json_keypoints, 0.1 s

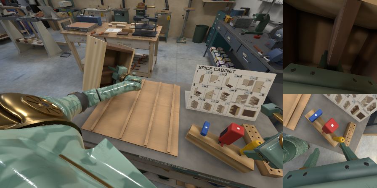R 426 -158 1117, 37 -1 -93, 84 -42 34, 70. L 435 580 1097, -1 100 3, -44 3 -90, 16. Base. Head 39 45. Camera 102 53 1474, 55 44 -71, 63 -78 0
{"right": {"points": [381.1, -157.1, 1228.5, 388.3, -139.0, 1101.9, 463.6, -176.9, 1132.6]}, "left": {"points": [436.1, 460.2, 1092.6, 427.5, 580.6, 1080.7, 443.2, 579.6, 1112.7]}, "base": [0.0, 0.0, 0.000], "head": [0.679, 0.786]}

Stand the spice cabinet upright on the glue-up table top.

{"right": {"points": [380.0, -158.8, 1228.9, 387.4, -140.5, 1102.3, 462.6, -178.5, 1133.0]}, "left": {"points": [437.2, 498.8, 1098.8, 418.2, 617.3, 1089.6, 424.9, 618.1, 1109.3]}}
